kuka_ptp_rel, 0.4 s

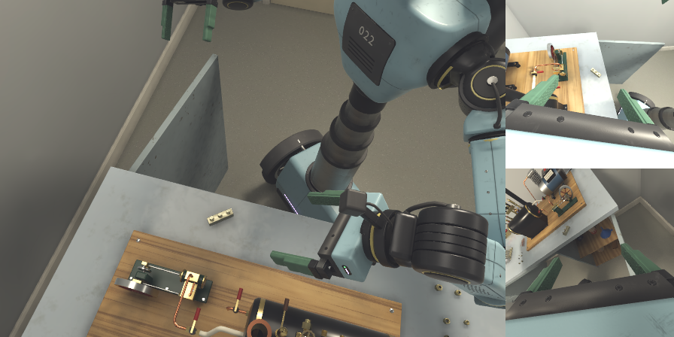R joints 31 44 4 127 -97 93 19, 421 -241 1108, 50 62 -61, 55 -77 -33, 110. L joints 53 56 -15 109 -84 89 -25, 463 277 1158, 43 -61 -66, -88 -46 -14, 110. Torso joints 279. Camera 618 383 1666, -25 -40 -88, -87 50 2

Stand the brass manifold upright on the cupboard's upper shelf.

L: PTP_REL {A1 -1.39, A2 2.18, A3 -2.81, A4 2.14, A5 4.52, A6 -6.81, A7 -4.11}
